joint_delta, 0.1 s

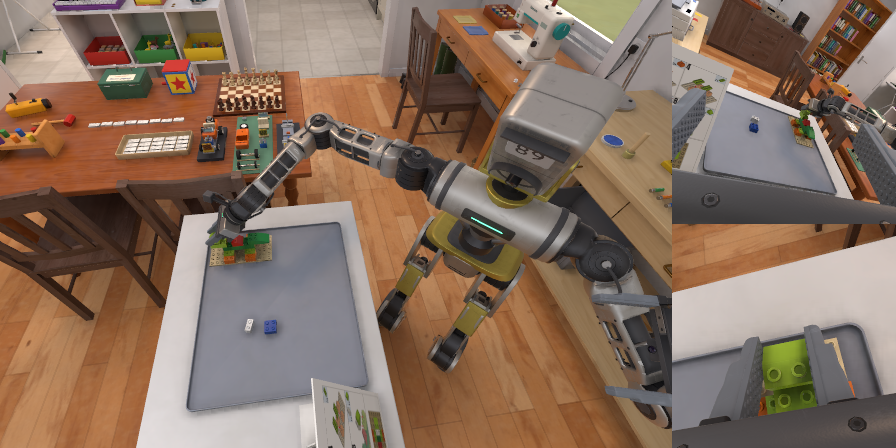R joints 85 89 -97 91 -132 52 66, 462 -631 96, 50 -50 -71, -71 -70 0, 31. L joints 37 48 27 131 -68 78 20, 329 213 431, 49 -87 -7, -81 -49 32, 110. Torso joints 354. Base. Camera 676 -11 869, -49 -36 -79, -61 79 2

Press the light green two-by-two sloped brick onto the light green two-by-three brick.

R497501498503496498506470 B500500500
